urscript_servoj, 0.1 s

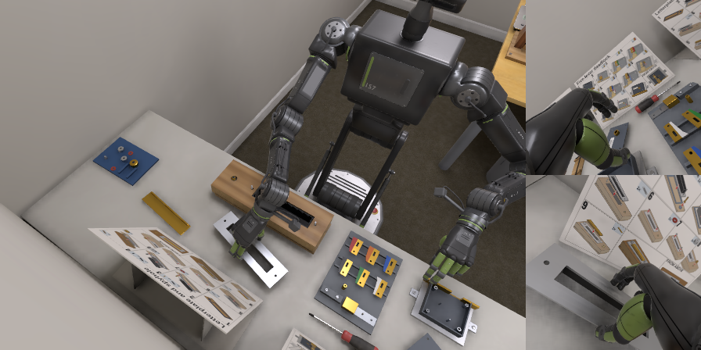R joints 55 4 -36 52 6 -71 42, 686 -129 40, 0 -2 -100, 97 -26 0, 69, tips 15 5 125, 23 89 125, 6 89 125, -10 40 62, -21 39 56. L joints 2 59 -3 121 29 -44 34, 514 340 156, 50 -3 -87, -86 8 -50, 60, tips 15 -9 124, 23 -85 126, 6 -85 125, -10 -40 66, -22 -39 59. Torso joints 468. Base. Camera 1005 94 1007, -49 -28 -83, -54 84 3
servoj([0.9619, 0.0693, -0.6288, 0.9109, 0.1077, -1.2410, 0.7389]) # right
rq_move(73) # right
set_thumb([0.015, 0.005, 0.125]) # right
set_index([0.023, 0.089, 0.125]) # right
set_middle([0.006, 0.089, 0.125]) # right
set_ring([-0.010, 0.040, 0.062]) # right
set_little([-0.021, 0.039, 0.056]) # right
servoj([0.0311, 1.0240, -0.0610, 2.1065, 0.5108, -0.7653, 0.5855]) # left
rq_move(95) # left
set_thumb([0.015, -0.009, 0.124]) # left
set_index([0.023, -0.085, 0.126]) # left
set_middle([0.006, -0.085, 0.125]) # left
set_ring([-0.010, -0.040, 0.066]) # left
set_little([-0.022, -0.039, 0.059]) # left
set_torso([0.468])
set_base([0.000, 0.000, 0.0000])

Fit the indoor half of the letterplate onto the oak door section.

servoj([0.9785, 0.0733, -0.6207, 0.9465, 0.1148, -1.2875, 0.7290]) # right
rq_move(113) # right
set_thumb([0.018, 0.049, 0.115]) # right
set_index([0.022, 0.066, 0.123]) # right
set_middle([0.006, 0.066, 0.120]) # right
set_ring([-0.010, 0.040, 0.059]) # right
set_little([-0.021, 0.039, 0.054]) # right
servoj([0.0287, 1.0247, -0.0589, 2.1077, 0.5107, -0.7645, 0.5862]) # left
set_thumb([0.015, -0.010, 0.124]) # left
set_ring([-0.010, -0.040, 0.065]) # left
set_little([-0.021, -0.039, 0.059]) # left
set_base([0.000, 0.000, 0.0001])
